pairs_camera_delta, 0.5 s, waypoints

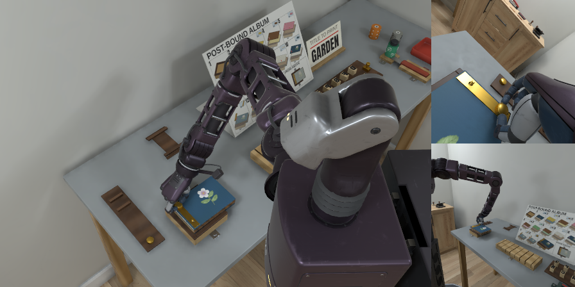R -103 175 1206, 0 64 77, -71 54 -45, 7, tips 10 25 90, 16 52 92, 5 36 54, -8 33 49, -18 34 44. Base. Camera 1895, 0 -64 -77

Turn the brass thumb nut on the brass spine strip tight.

position x=+0 y=+1 z=+1 rotation rx=-0.1 ry=+12.4 rz=+14.2 grip=-7 thumb thumb_x=+7 thumb_y=+17 thumb_z=-9 index index_x=+2 index_y=-16 index_z=-10 middle middle_x=+0 middle_y=+1 middle_z=-1 ring ring_x=+0 ring_y=+1 ring_z=-1 little little_x=+0 little_y=+0 little_z=+0 | base forward=+0 left=+0 turn_left=+0.0
